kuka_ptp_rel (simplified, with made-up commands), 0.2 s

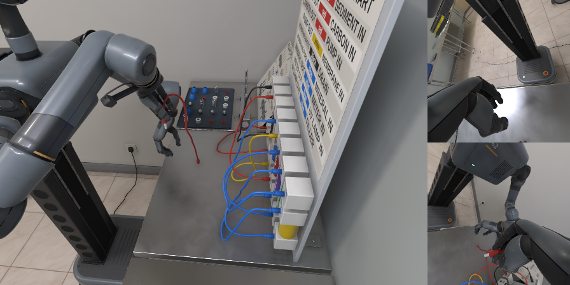R joints 62 73 -25 123 123 -85 -62, 457 -120 384, 37 9 -93, -54 83 -14, 4, tips 15 37 123, 25 59 126, 6 56 125, -13 49 120. L joints 23 36 -38 131 64 -99 -77, 406 56 104, 41 -1 -91, 73 61 32, 28, tips 17 -25 123, 26 -69 124, 6 -70 124, -15 -70 121. Torso joints 767. Base. Camera 661 -669 791, -10 74 -67, 99 10 -3

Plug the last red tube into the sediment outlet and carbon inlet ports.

R: PTP_REL {A1 0.04, A2 -0.08, A3 -0.08, A4 -0.09, A5 -0.06, A6 -0.03, A7 -0.02}
R: GRIP(0.0)
L: PTP_REL {A1 1.30, A2 -0.96, A3 1.12, A4 -6.09, A5 1.77, A6 2.12, A7 -3.47}
L: GRIP(28.6)
